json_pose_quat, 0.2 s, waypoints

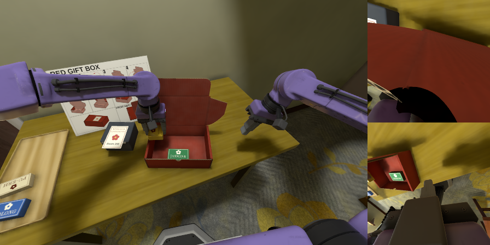R 423 -292 146, 5 34 -94, -16 -93 -34, 0. L 497 39 120, 0 -1 -100, -11 -99 0, 56. Base. Camera 128 -13 568, 66 -11 -75, -16 -99 0
{"right": {"position": [0.423, -0.292, 0.146], "rotation": [0.174, -0.981, 0.082, -0.010], "gripper": 0.000}, "left": {"position": [0.497, 0.039, 0.120], "rotation": [0.002, 0.999, -0.053, 0.001], "gripper": 0.056}, "base": [0.000, 0.000, 0.000]}

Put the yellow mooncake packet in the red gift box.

{"left": {"position": [0.491, -0.033, 0.120], "rotation": [0.005, 0.997, -0.081, 0.005], "gripper": 0.054}}
